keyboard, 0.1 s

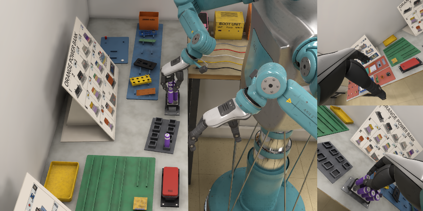R 57 1067 1270, 0 100 0, -100 0 3, 4, tips 15 35 124, 16 62 125, 6 44 63. L 150 818 770, 0 100 0, 99 0 16, 96, tips 15 12 123, 21 -106 124, 4 -106 125. Base. Camera 1997, 1 67 74, 100 -1 0

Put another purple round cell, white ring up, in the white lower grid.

R> a1 f3 w1 j1 x4
